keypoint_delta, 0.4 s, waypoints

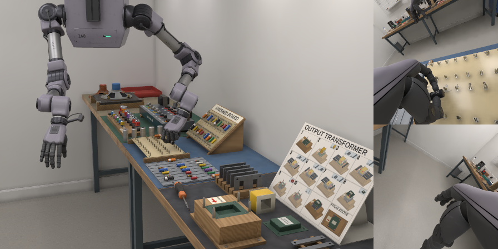R -492 615 1684, -1 100 0, -3 0 -100, 96, tips 15 -12 123, 26 105 124, 5 106 125, -16 106 122, -40 102 103. L -72 657 2038, -5 99 11, 65 -5 76, 4, tips 16 -31 108, 22 -56 110, 5 -44 63, -12 -42 56, -28 -40 51. Base. Camera 1516, 0 27 96, 100 -1 0

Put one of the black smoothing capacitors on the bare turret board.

R500500500500500500500500500 L486501558481497511504500509t501494498i499506496m500500500r500500500l500500501 B500500500
